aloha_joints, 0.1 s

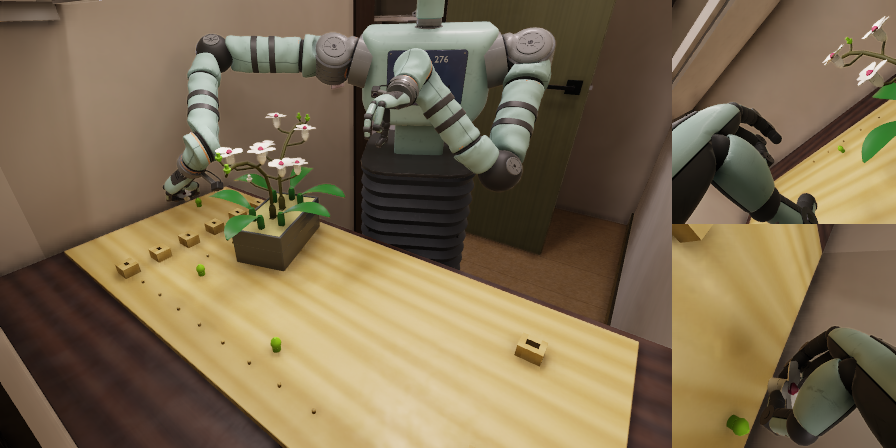R joints 49 94 -77 102 88 -103 110, 304 -594 68, -62 -20 -76, 48 -86 -16, 4, tips 15 26 90, 16 48 91, 6 37 54. L joints 50 -2 -50 126 35 -134 97, 384 -100 257, 44 -20 -88, -84 24 -48, 39, tips 13 -4 96, 13 -75 97, 5 -36 62. Torso joints 273. Base. Camera 1093 -34 474, -85 -17 -49, -19 98 -3
[0.875, -0.027, -0.880, 2.205, 0.611, -2.338, 1.698, 0.48, 0.013, -0.004, 0.096, 0.013, -0.075, 0.097, 0.005, -0.036, 0.062, 0.854, 1.649, -1.350, 1.784, 1.535, -1.802, 1.912, 0.05, 0.015, 0.026, 0.090, 0.016, 0.048, 0.091, 0.006, 0.037, 0.054, 0.273, 0.000, 0.000, 0.000]

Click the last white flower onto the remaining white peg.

[0.875, -0.027, -0.880, 2.205, 0.611, -2.338, 1.698, 0.48, 0.013, -0.005, 0.096, 0.013, -0.074, 0.097, 0.005, -0.036, 0.062, 0.865, 1.671, -1.328, 1.784, 1.561, -1.771, 1.699, 0.00, 0.015, 0.028, 0.089, 0.016, 0.045, 0.090, 0.006, 0.037, 0.054, 0.273, 0.000, 0.000, 0.000]
